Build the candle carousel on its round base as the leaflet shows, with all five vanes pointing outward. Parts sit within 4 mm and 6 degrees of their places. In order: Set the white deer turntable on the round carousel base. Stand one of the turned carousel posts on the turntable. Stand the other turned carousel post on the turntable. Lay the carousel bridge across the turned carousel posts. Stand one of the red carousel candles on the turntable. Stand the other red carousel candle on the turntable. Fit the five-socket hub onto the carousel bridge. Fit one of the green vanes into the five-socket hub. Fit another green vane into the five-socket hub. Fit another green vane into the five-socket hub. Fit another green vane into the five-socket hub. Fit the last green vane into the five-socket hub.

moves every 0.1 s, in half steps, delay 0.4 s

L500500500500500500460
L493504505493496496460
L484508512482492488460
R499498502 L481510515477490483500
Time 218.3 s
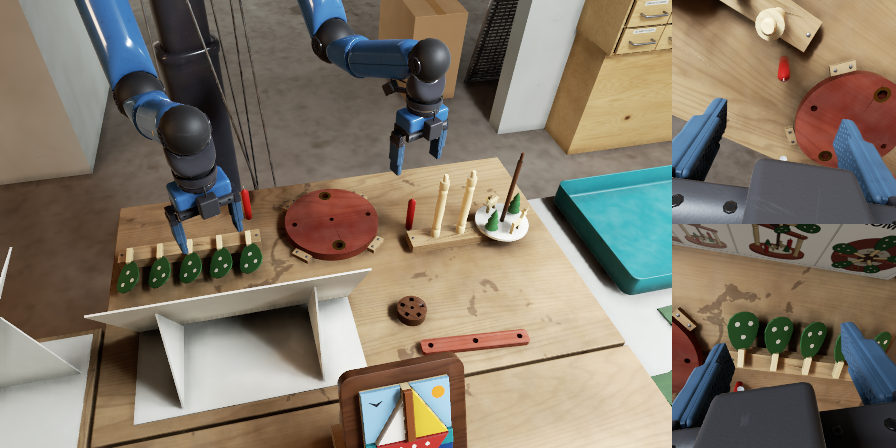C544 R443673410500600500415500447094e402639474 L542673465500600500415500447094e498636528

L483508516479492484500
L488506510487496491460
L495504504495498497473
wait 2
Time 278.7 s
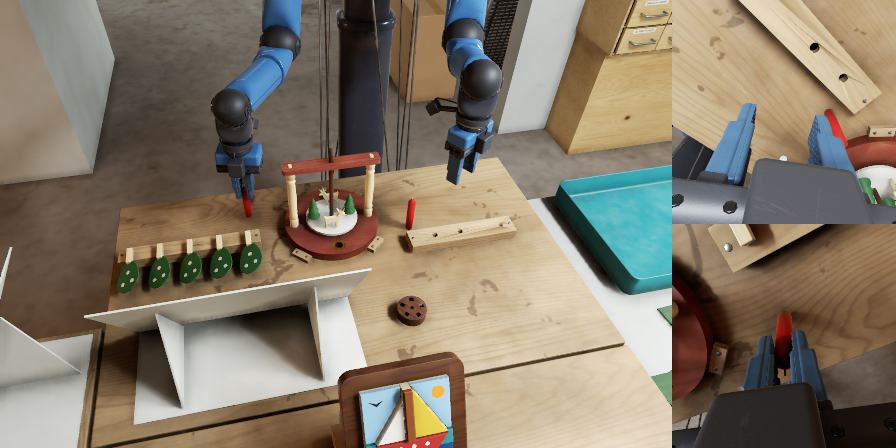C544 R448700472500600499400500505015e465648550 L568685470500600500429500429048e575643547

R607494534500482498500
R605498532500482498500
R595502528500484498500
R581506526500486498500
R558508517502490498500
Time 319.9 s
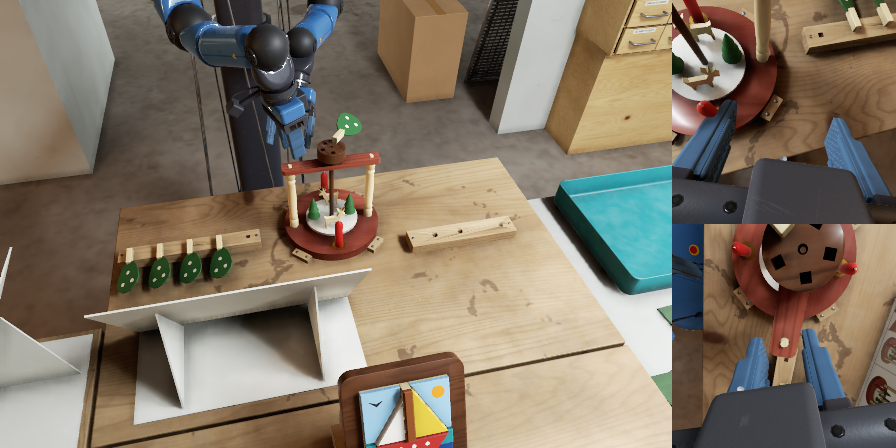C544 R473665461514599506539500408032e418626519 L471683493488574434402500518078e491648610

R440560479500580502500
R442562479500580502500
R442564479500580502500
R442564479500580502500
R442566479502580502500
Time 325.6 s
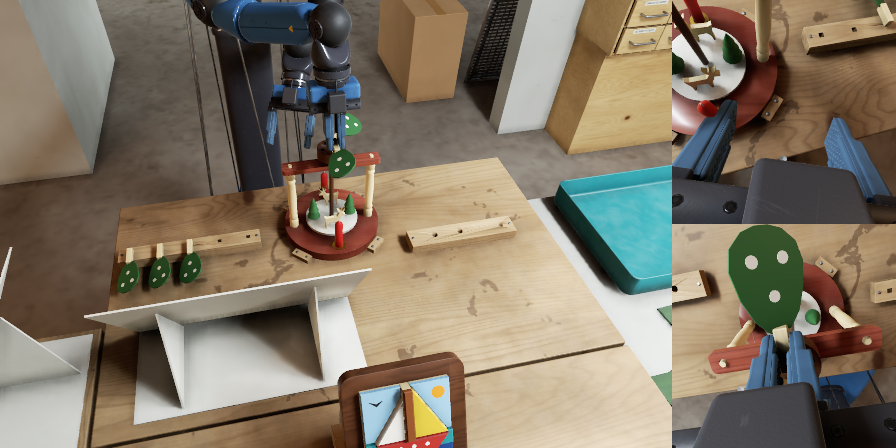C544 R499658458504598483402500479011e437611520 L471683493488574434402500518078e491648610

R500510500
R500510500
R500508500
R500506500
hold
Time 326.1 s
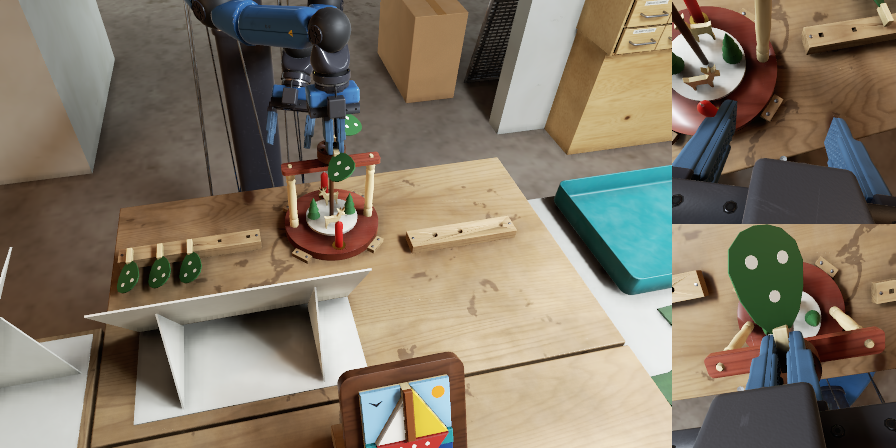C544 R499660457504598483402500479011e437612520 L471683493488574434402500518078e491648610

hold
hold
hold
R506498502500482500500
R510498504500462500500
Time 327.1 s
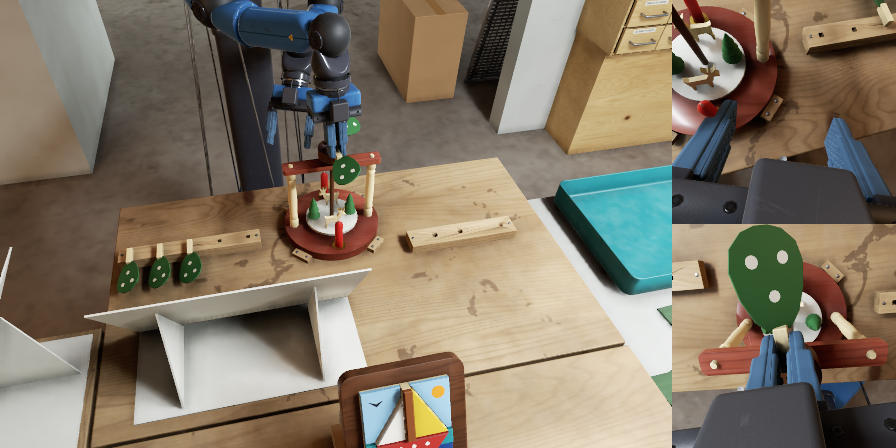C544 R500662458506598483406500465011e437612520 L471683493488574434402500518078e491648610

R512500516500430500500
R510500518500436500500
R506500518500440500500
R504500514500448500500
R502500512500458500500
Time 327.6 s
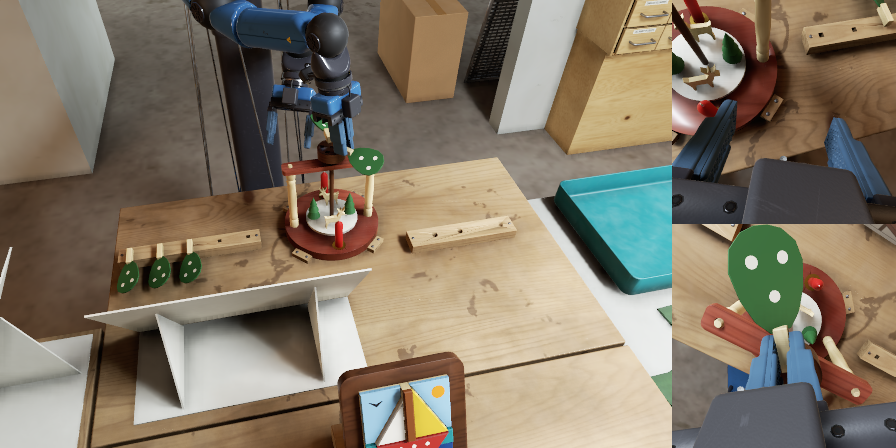C544 R504662461515598490443500418011e436612519 L471683493488574434402500518078e491648610

R500500508500476500500
R500500502
hold
hold
hold
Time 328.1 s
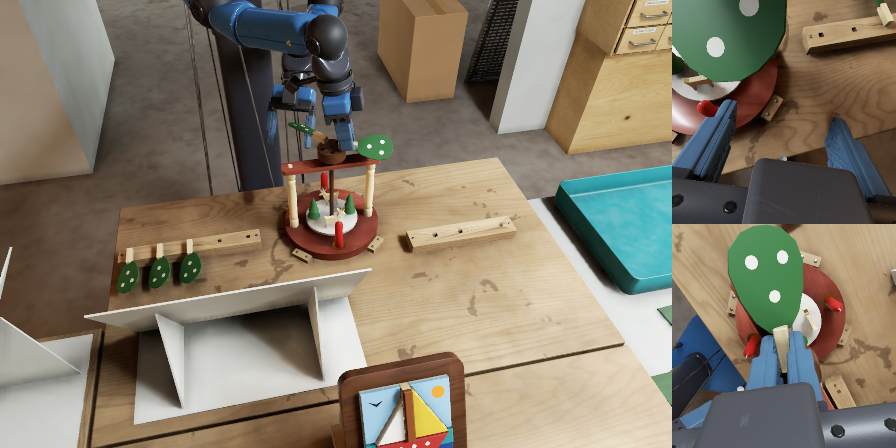C544 R506662465518598499495500400011e436612519 L471683493488574434402500518078e491648610

R500498500500500500513
hold
hold
hold
hold
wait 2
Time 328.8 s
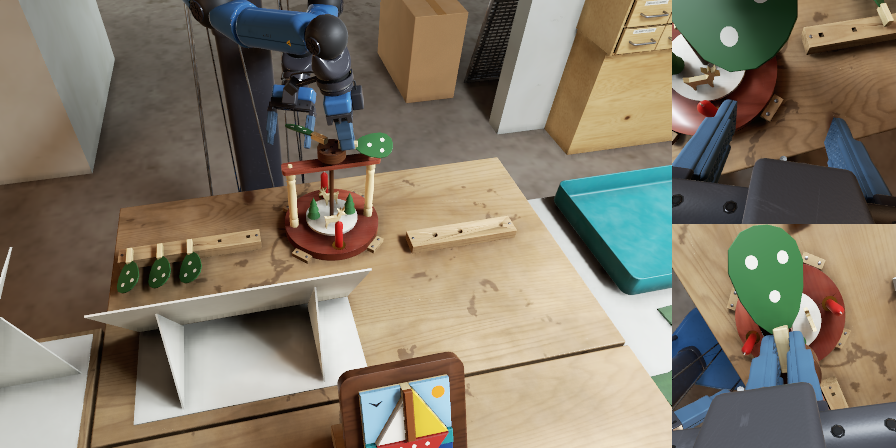C544 R506662465518598499496500400011e436611519 L471683493488574434402500518078e491648610

hold
R484482502500500500508
R464466499500502500500
R438470491500512502500
R414484482500524502500
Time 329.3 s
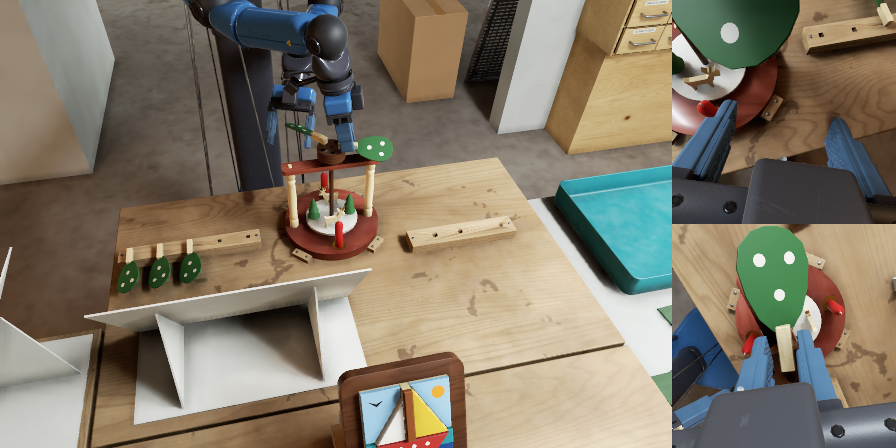C544 R506662465518598499496500400024e436611519 L471683493488574434402500518078e491648610

R397510472502536502500
R389536465502546502500
R391554463502548502500
R393562465502548504500
R397564468502550504500
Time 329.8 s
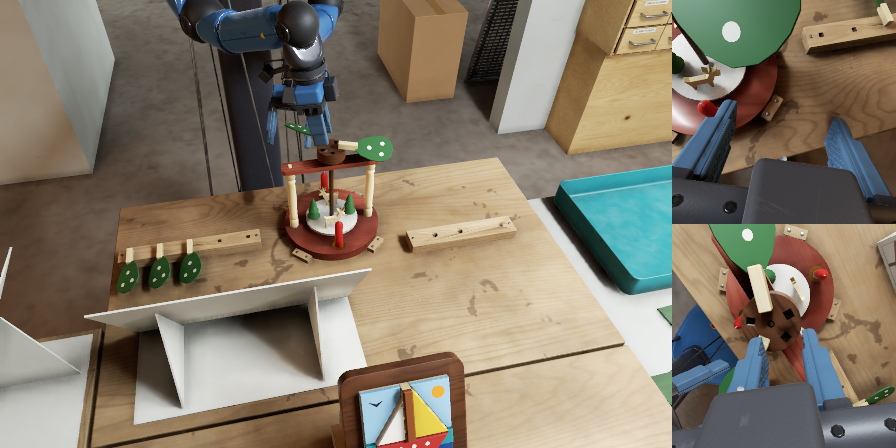C544 R487657461516599496479500402032e425622520 L471683493488574434402500518078e491648610

R399566468500550502500
R401570468500550502500
R401570468502550502500
R401572470502548502500
R405574470502548502500
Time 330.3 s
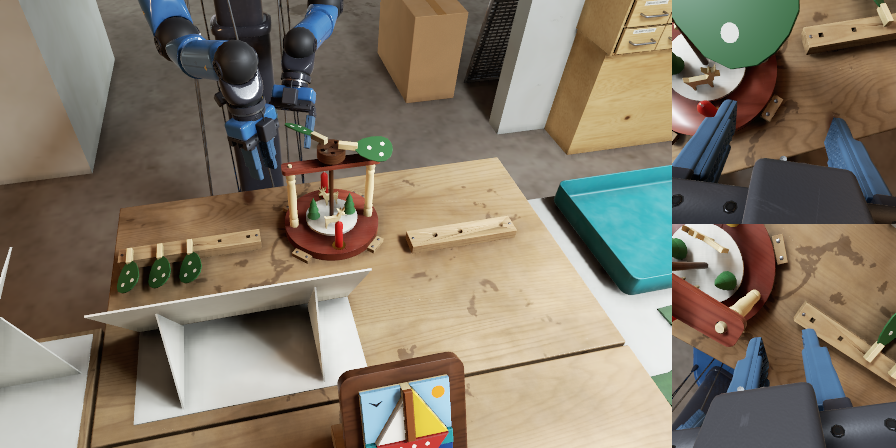C544 R460672453512599492440500420032e412632522 L471683493488574434402500518078e491648610

R407576470502548502500
R411574472502546502500
R430574480500534502500
R456570487500522502500
R480558494
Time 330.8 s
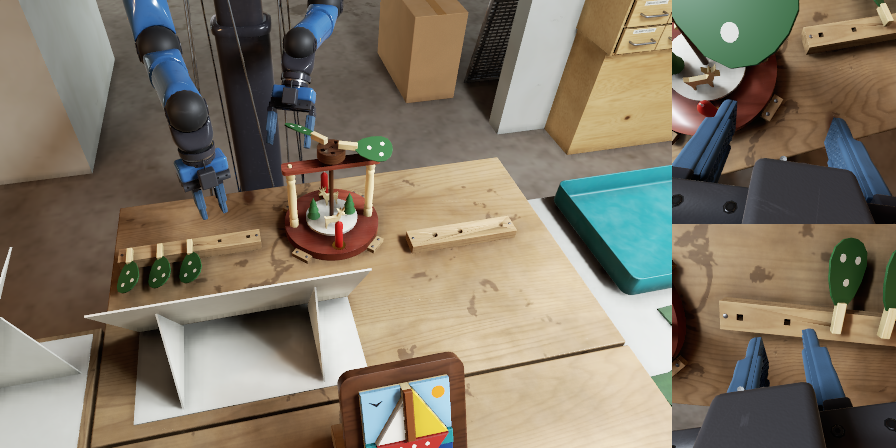C544 R430695443505599490408501461032e398638523 L471683493488574434402500518078e491648610

R496538498498502500500
R502520502
hold
hold
hold
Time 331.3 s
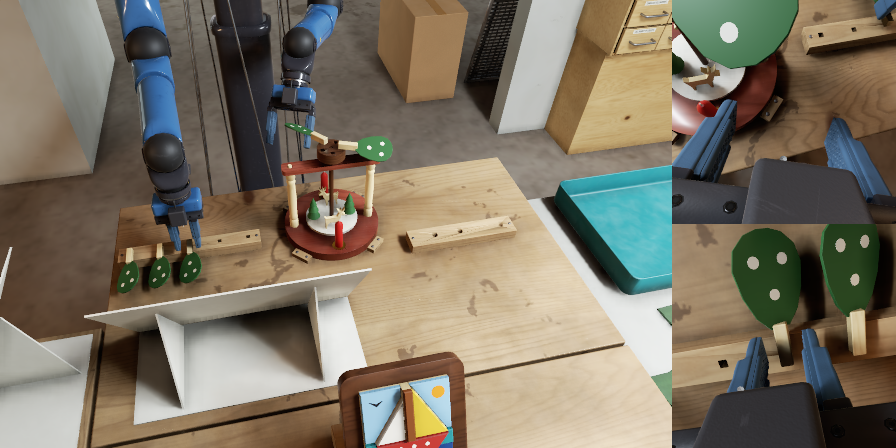C544 R419712440502599490402500479032e394637520 L471683493488574434402500518078e491648610

R500500500500500500468
hold
hold
hold
hold
hold
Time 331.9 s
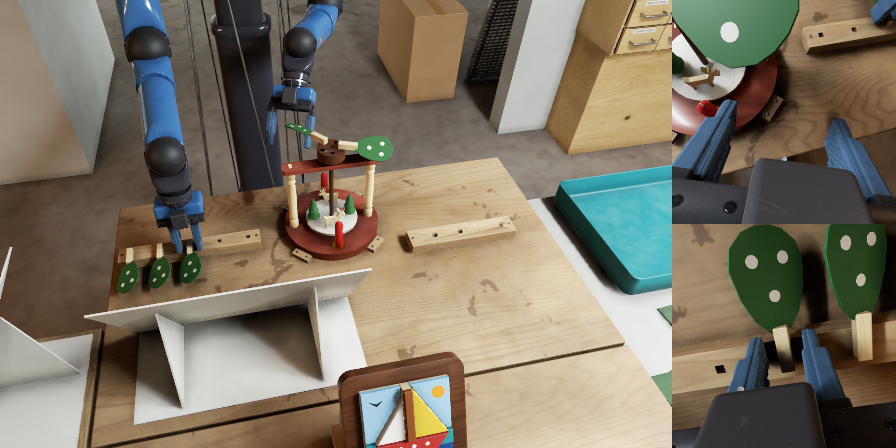C544 R419713440502599489402500479032e394637521 L471683493488574434402500518078e491648610

hold
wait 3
R500476500
R504450500
R524430505
R548418509500500500500
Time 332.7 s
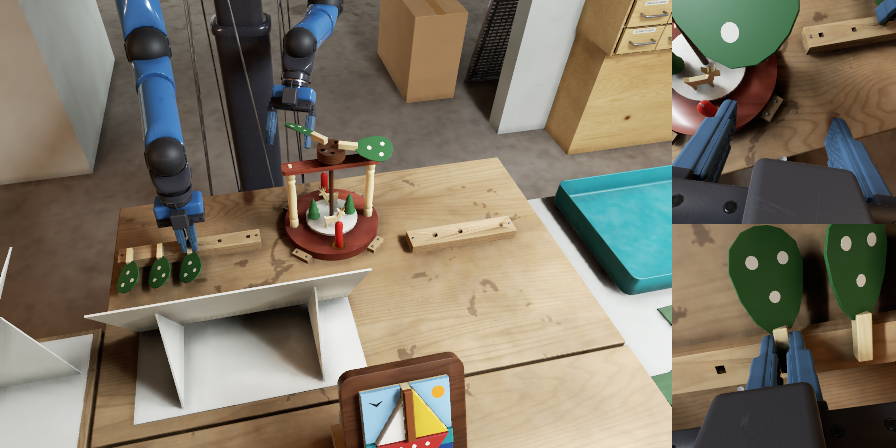C544 R419713440502599489402500479011e394637521 L471683493488574434402500518078e491648610

R574416514498500500500
R596422516
R604426516498498500500
R606428518498498498500
R606430518498500498500
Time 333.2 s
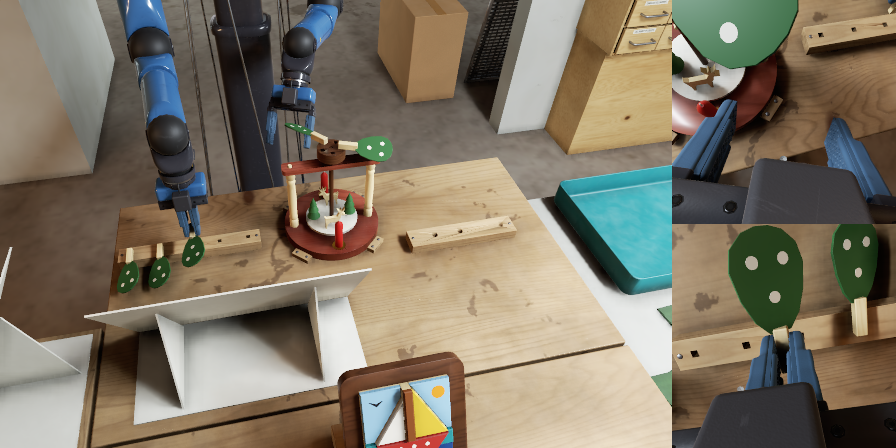C544 R425699441502599489402500479011e396638522 L471683493488574434402500518078e491648610

R604430518498500498500
R604432520498500500500
R606432520496500500500
R607434525
R605440526498500498500
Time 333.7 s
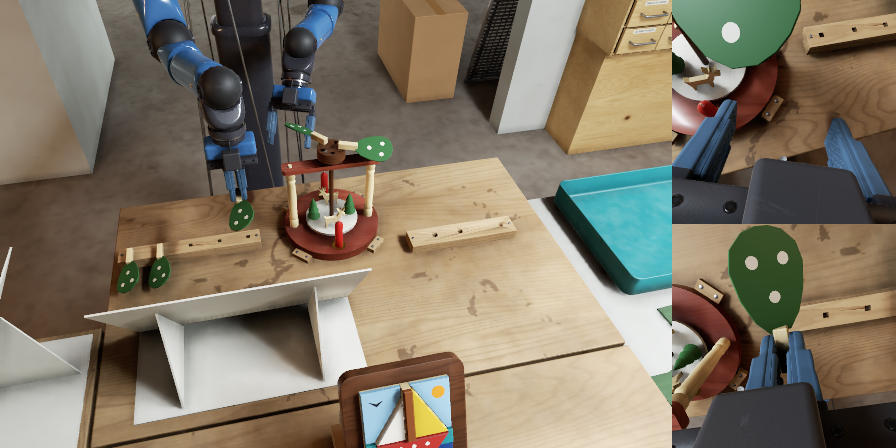C544 R456676446503599486402500478011e413631520 L471683493488574434402500518078e491648610

R601448528
R591460528
R569476524
R546488517
R522494509
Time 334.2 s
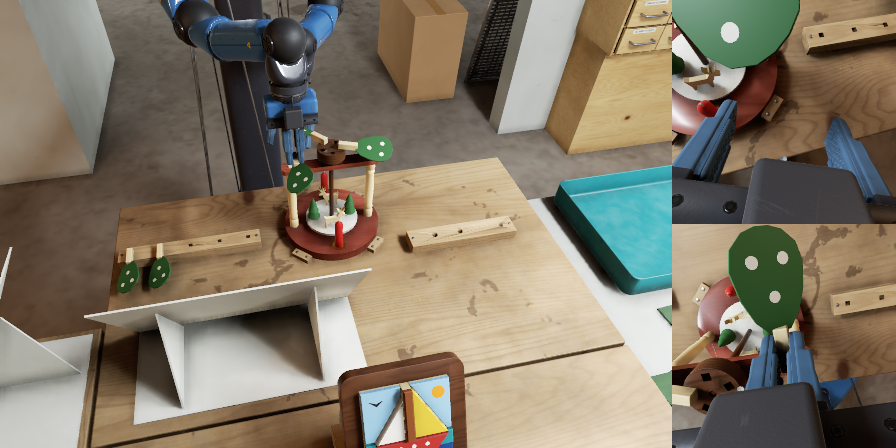C544 R482660452503599483402500478011e427620518 L471683493488574434402500518078e491648610

hold
hold
hold
hold
R500504500500502500500
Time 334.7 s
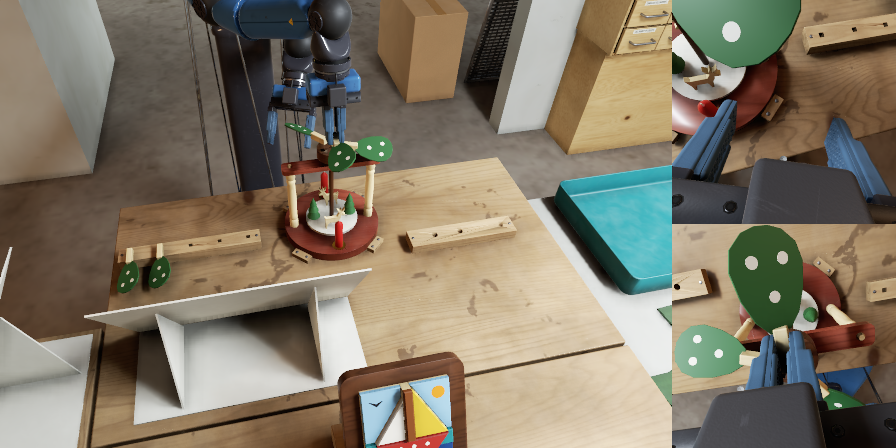C544 R499653457504599483402500478011e438610519 L471683493488574434402500518078e491648610

R498508500
R498510500
R498510498
R498510500500502500500
R498510500
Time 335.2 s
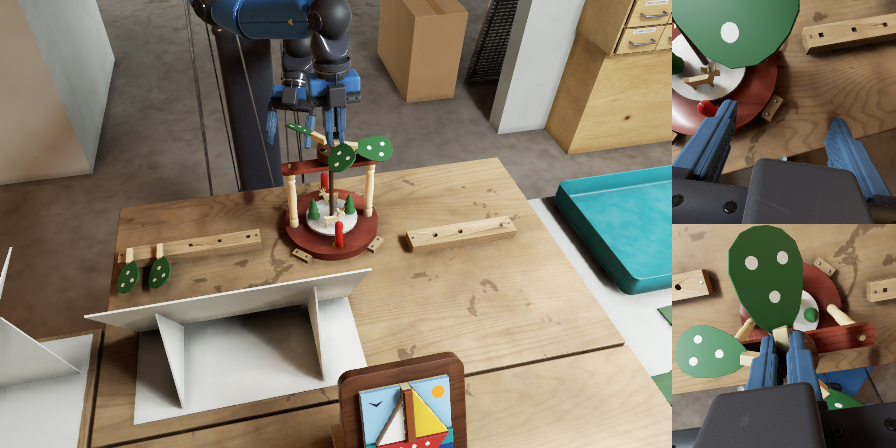C544 R499654457504599483402500479011e437610519 L471683493488574434402500518078e491648610

R498510500
R500508500
R500506500
R500506500
R500508500
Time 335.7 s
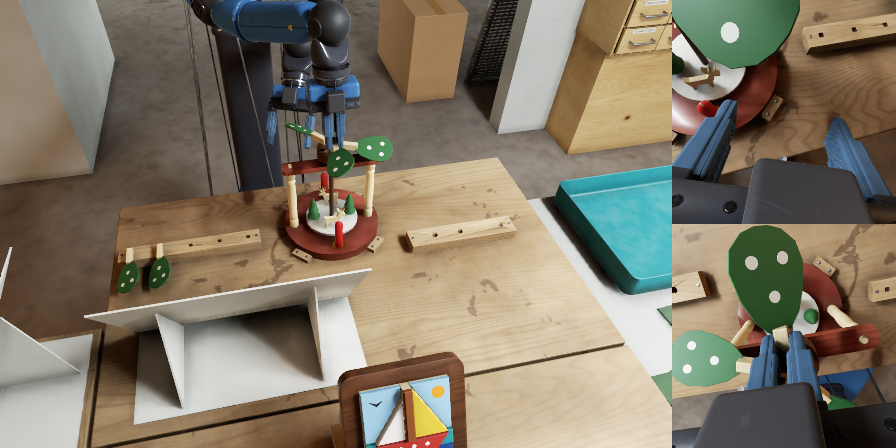C544 R499657457504599483402500480011e437610519 L471683493488574434402500518078e491648610

R500510502
R500510502
R500510500
R500510500
R498508500
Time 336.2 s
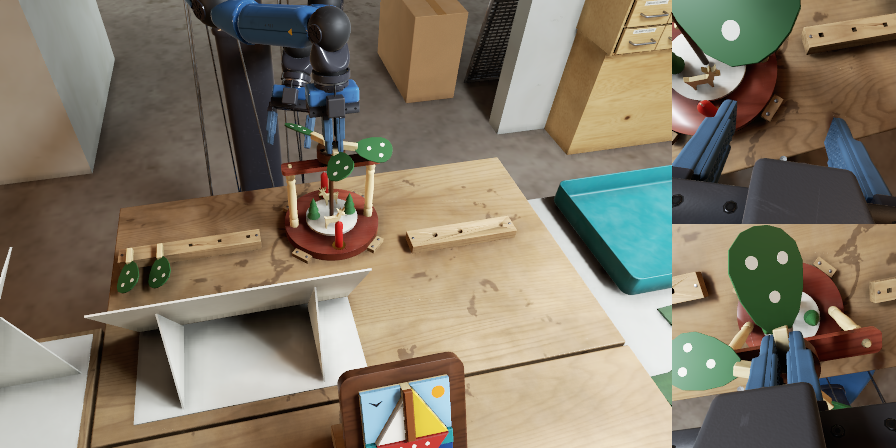C544 R499659457503599483402500480011e437611519 L471683493488574434402500518078e491648610

R498506500
hold
hold
R500500500498500500513
hold
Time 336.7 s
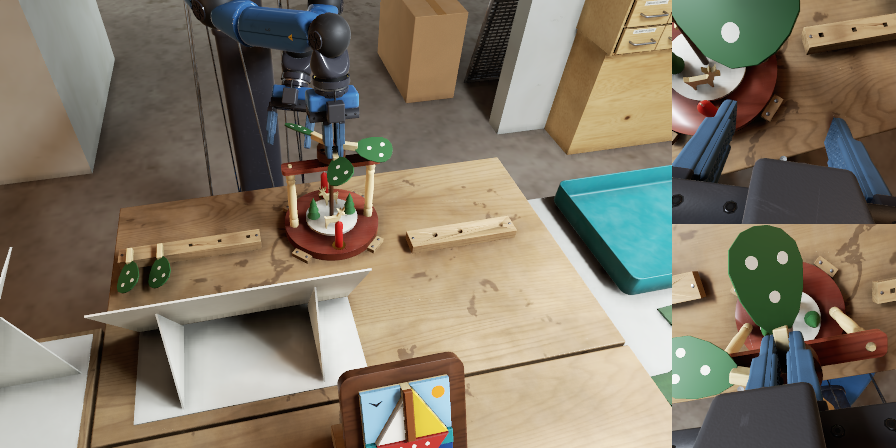C544 R499662457503599483402500480011e437611519 L471683493488574434402500518078e491648610

R502500500500500500500
hold
R500500500
hold
hold
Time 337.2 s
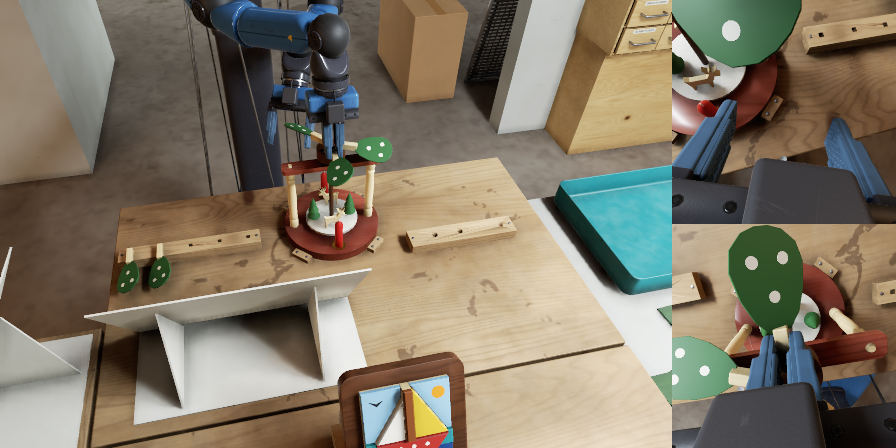C544 R499662457503598483402500480011e436612520 L471683493488574434402500518078e491648610

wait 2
R498476500500500500508
R492456500
R470464495
R442490493502500500500
R416518486
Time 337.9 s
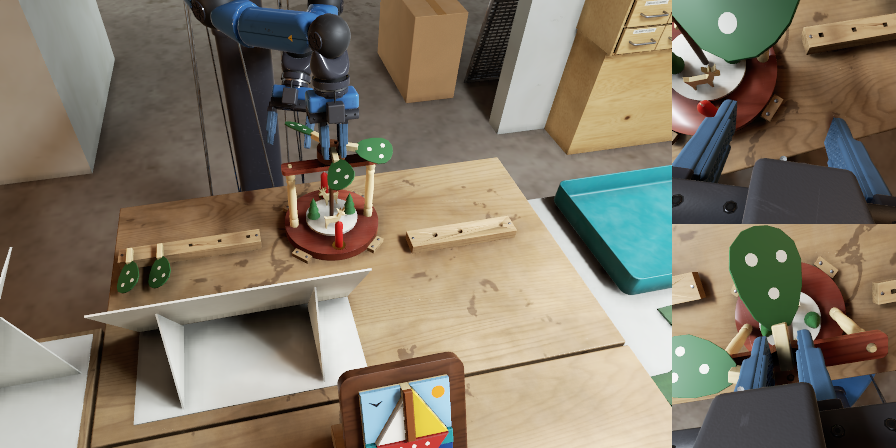C544 R499662457503598483402500480024e437611519 L471683493488574434402500518078e491648610

R396540480502498502500
R388552477504498502500
R391554475
R395556476
R396558478502500502500
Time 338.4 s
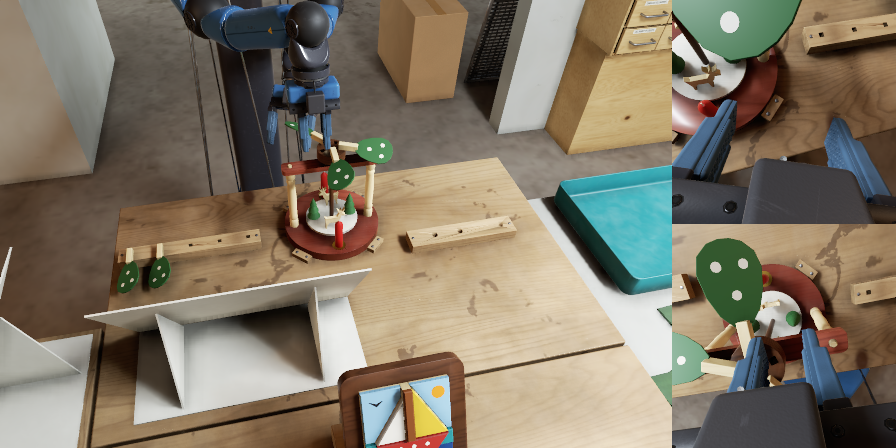C544 R484659455504599484402500480032e426622520 L472683493488574434402500518078e491648610

R396558478
R395558476502502500500
R393558475502502500500
R395558476
R397560476502500502500
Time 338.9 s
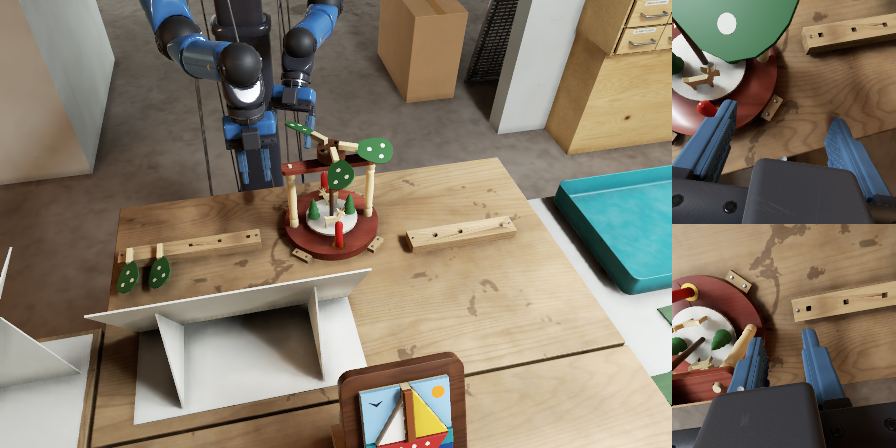C544 R454674448503599486402500479032e408634522 L471683493488574434402500518078e491648610

R396562478
R396562478
R402562478502500500500
R426564482
R452564489
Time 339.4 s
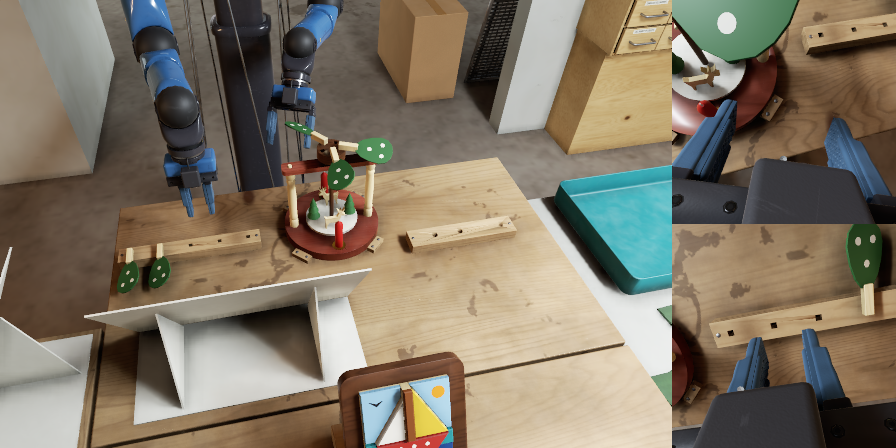C544 R424691441503599488402500480032e394639523 L471683493488574434402500518078e491648610

R476554495
R494538498
R502518500
hold
hold
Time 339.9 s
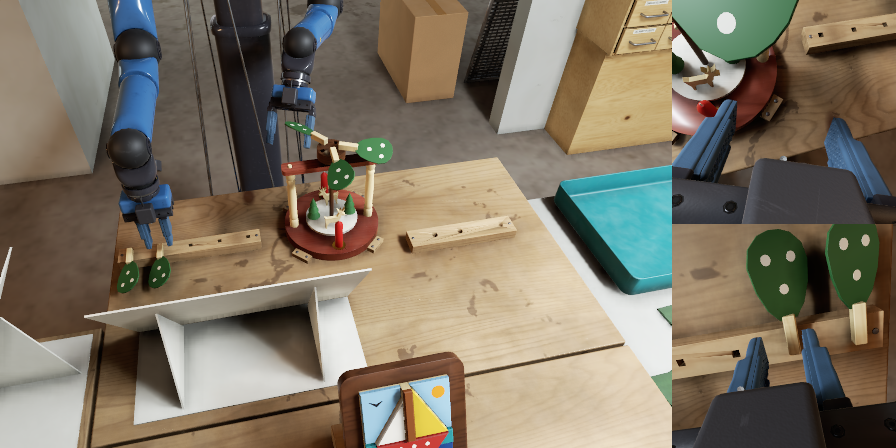C544 R404709436503599490402501480032e388638520 L471683493488574434402500518078e491648610

R500500500
hold
R500500500500500502468
hold
hold
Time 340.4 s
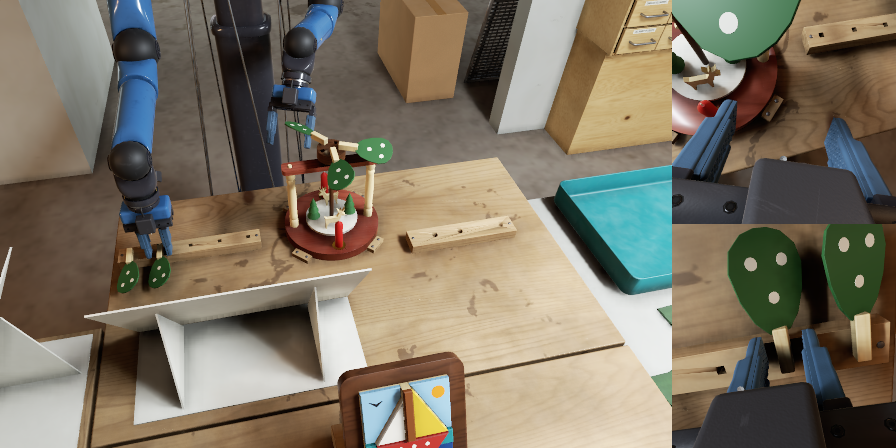C544 R404713436503599489402500480032e388638519 L471683493488574434402500518078e491648610

hold
hold
hold
hold
hold
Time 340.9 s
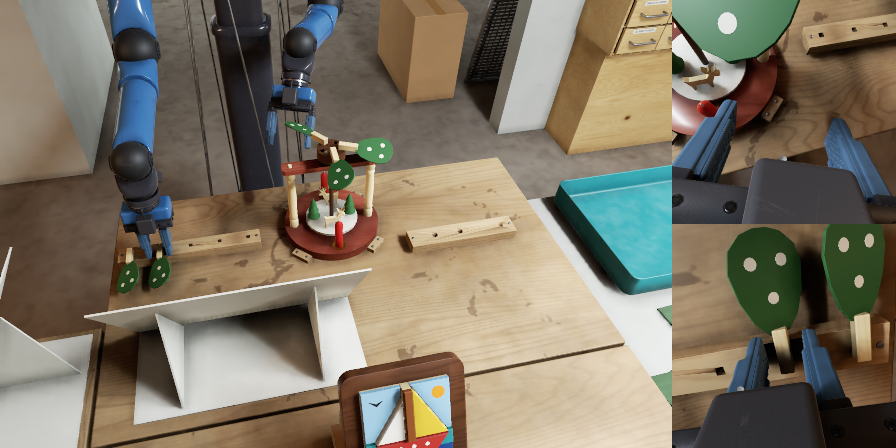C544 R404713436502599489402499480032e388637519 L471683493488574434402500518078e491648610

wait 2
R500476500
R504450502500498500500
R526430507498484498500
R552420513498466498500
R578422522496448500500
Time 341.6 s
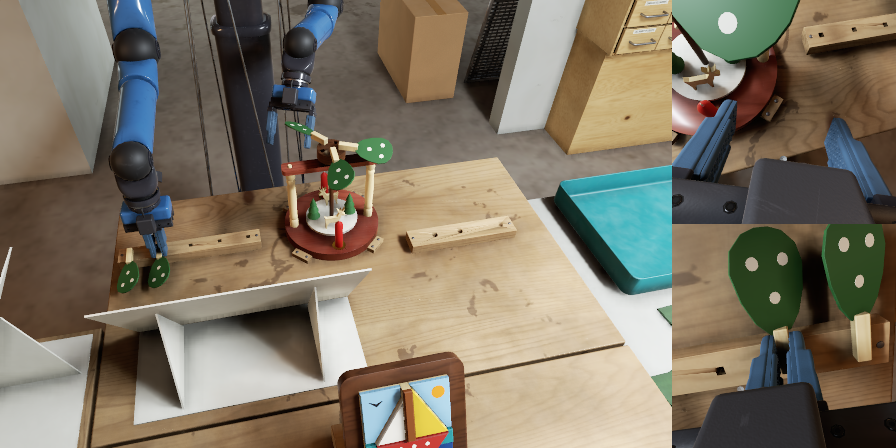C544 R404712436502599489402500480011e388637519 L471683493488574434402500518078e491648610

R599426526496434498500
R607426529496430496500
R607426529496428494500
R605428528496428494500
R605430530496430494500
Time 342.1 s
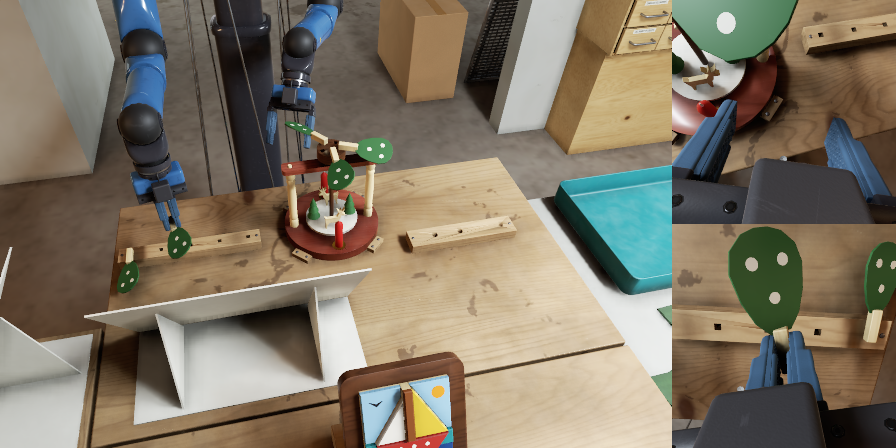C544 R420690441508599488417499445011e393640524 L471683493488574434402500518078e491648610

R607428531498430494500
R607428533500430494500
R605432534500430494500
R605436536500428494500
R605442540502426496500
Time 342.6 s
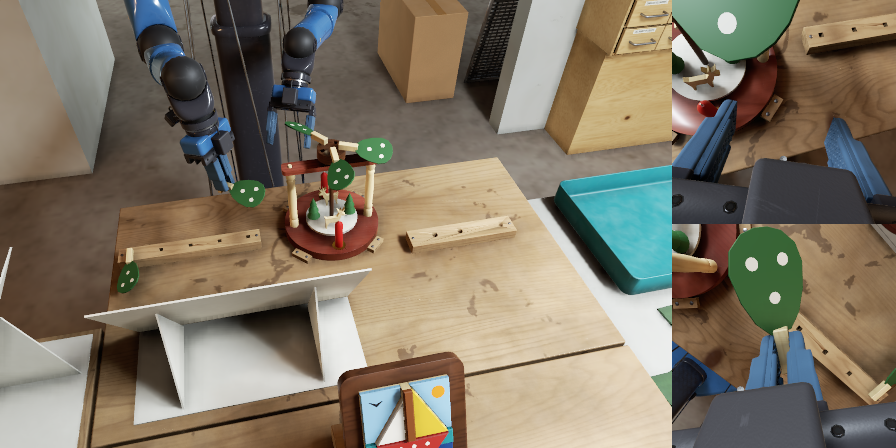C544 R450670449520598493470499404011e403635521 L471683493488574434402500518078e491648610

R603452544500422500500
R601464546498420502500
R595476550496422504500
R581490550496426506500
R565504544494434504500
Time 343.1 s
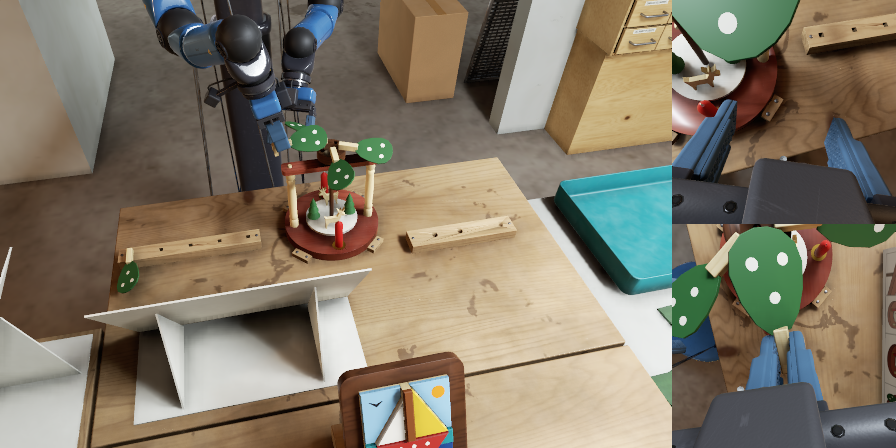C544 R476655458523597508533500406011e417625515 L471683493488574434402500518078e491648610

R545512533494450502500
R526514521496468502500
R510510510498484500500
hold
R498500500
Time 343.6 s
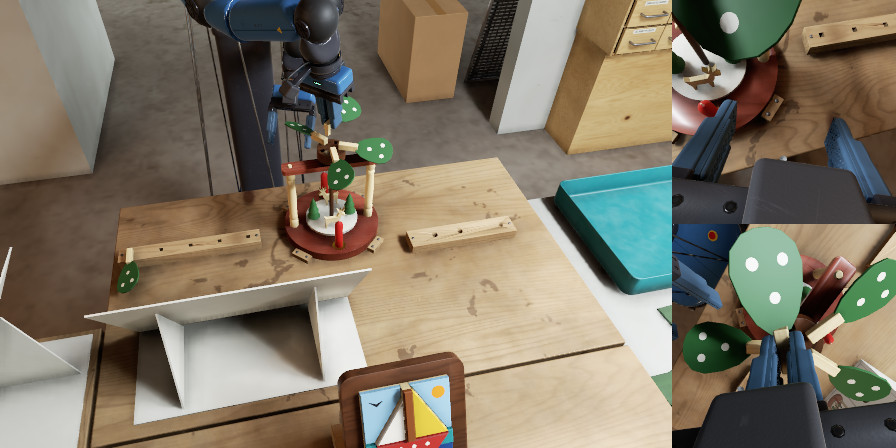C544 R500652472508598516588500452011e437608516 L472683493488574434402500518078e491648610

hold
hold
R500504500
R500508500
R498510500
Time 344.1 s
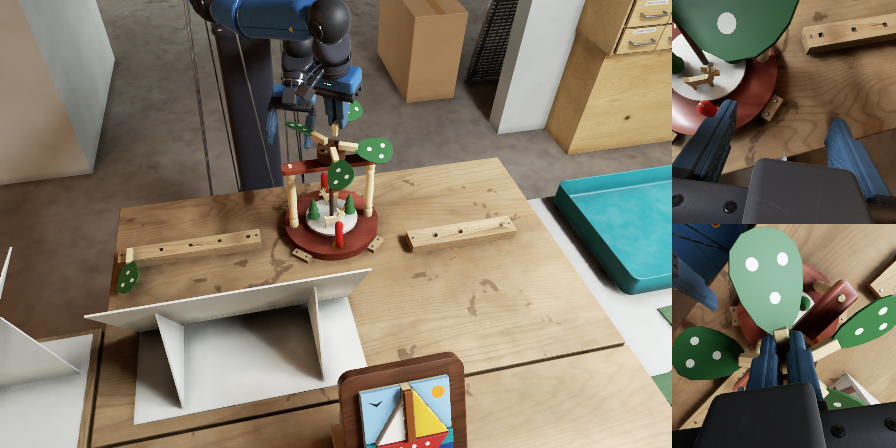C544 R501654473507599516591500459011e438607517 L471683493488574434402500518078e491648610

R498510500500502500500
R500510500
R500510502
R500508502
R500506500
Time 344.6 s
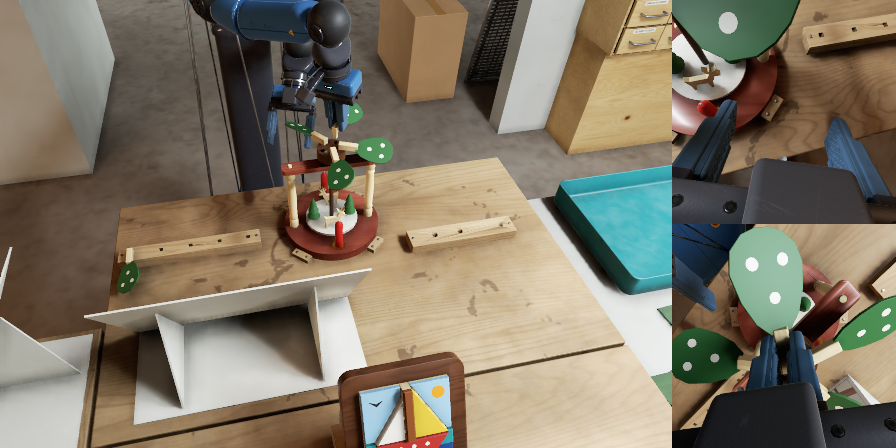C544 R501656473507599516591500458011e438608517 L471683493488574434402500518078e491648610

R500506500
R500506500
R498508500
R498510500
R500510500
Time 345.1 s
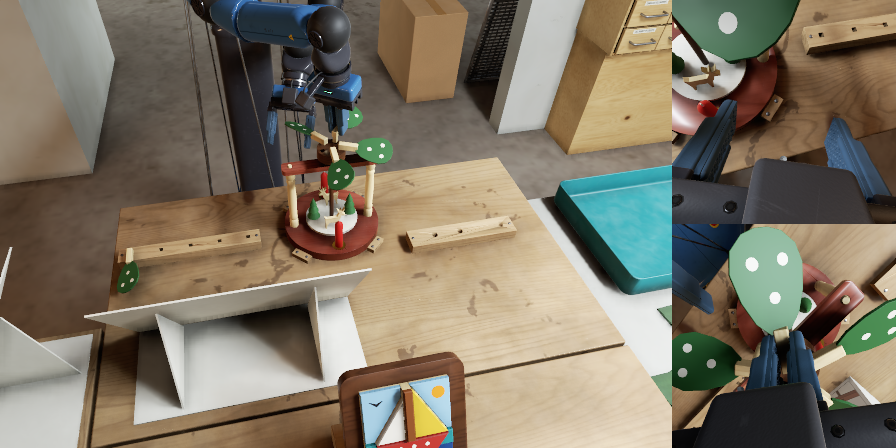C544 R501658473507599515591500458011e437608517 L471683493488574434402500518078e491648610

R500510500
R500510500
R500508502
R500504500
hold
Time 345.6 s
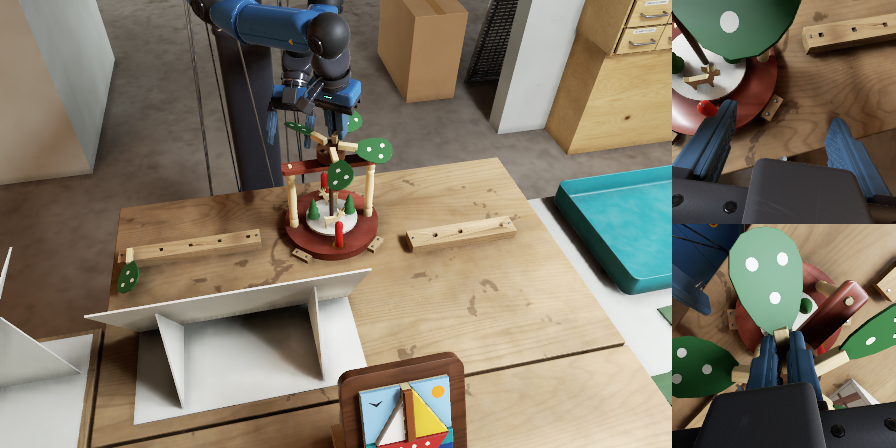C544 R501661473507599516591500458011e437609517 L471683493488574434402500518078e491648610

R500500500
hold
R500500500500500500513
hold
hold
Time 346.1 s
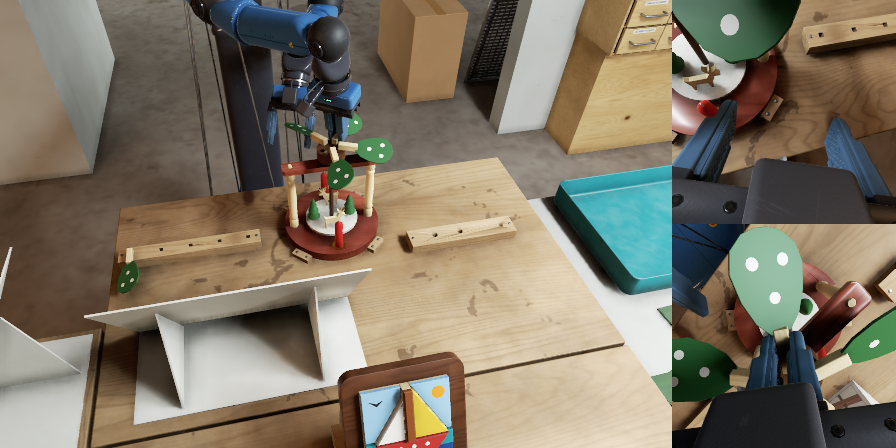C544 R501662473507599515591500458011e437609517 L471683493488574434402500518078e491648610

hold
hold
hold
hold
R498476500500502500508
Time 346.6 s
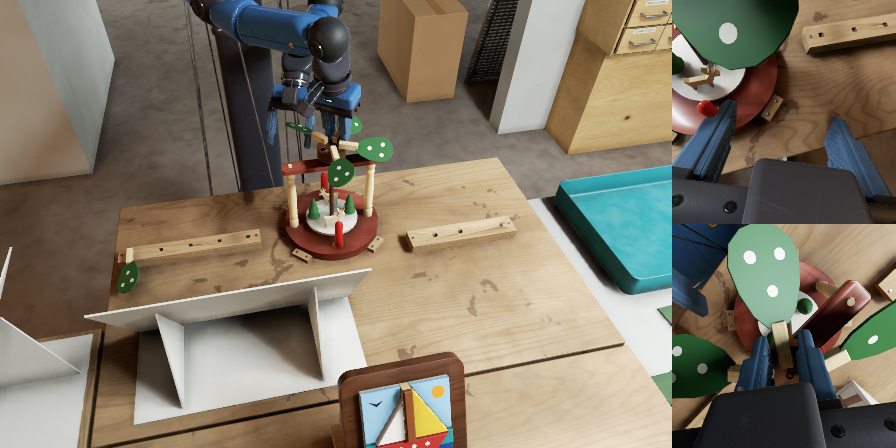C544 R501662473507599515591500458024e437609517 L471683493488574434402500518078e491648610

R492454496500506500500
R466456479500522500500
R435474462502542500500
R409500452502560500500
R393522449500572500500
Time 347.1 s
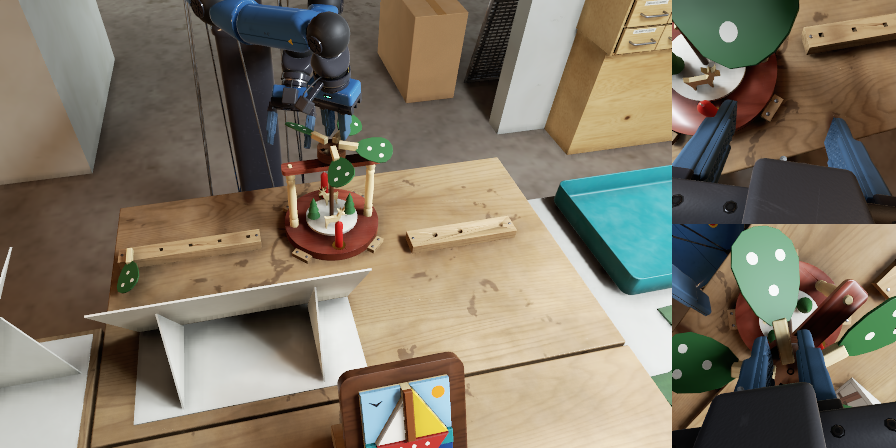C544 R500658473507599515590500457024e437609517 L471683493488574434402500518078e491648610

R389540455500574500500
R389550461500572502500
R391554467500570502500
R393556470500568502500
R391556469500568504500
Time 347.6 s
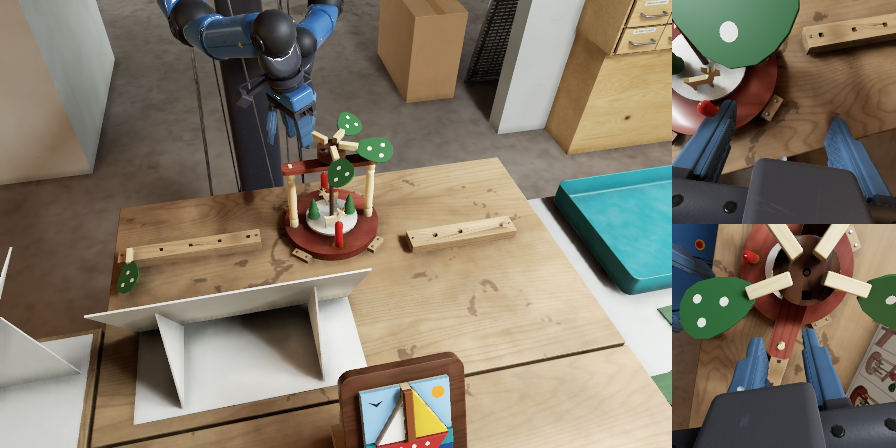C544 R475659460515598509551500414032e420623516 L471683493488575434402500518078e491648610

R389556469500568504500
R389558469500568502500
R389558469500568502500
R391558469500568504500
R391558471502568504500
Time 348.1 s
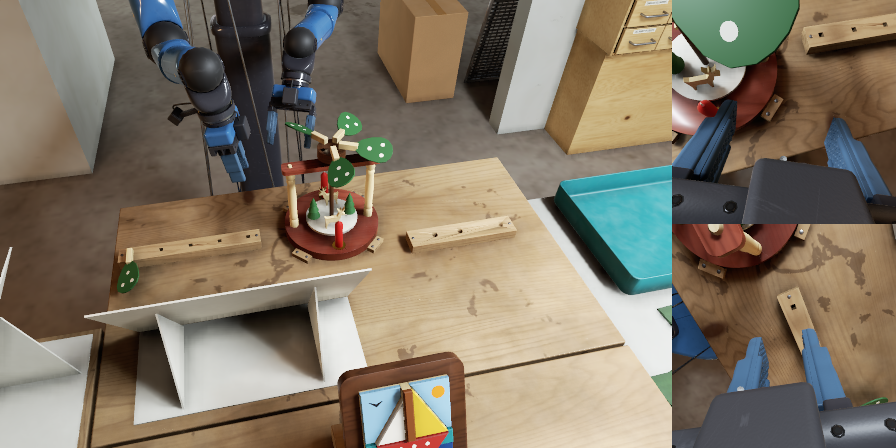C544 R445674451515599498486500401032e402636522 L471683493488574434402500518078e491648610

R391558471502568502500
R389558469502568502500
R389558469502568502500
R395556472500564502500
R417560472500552502500
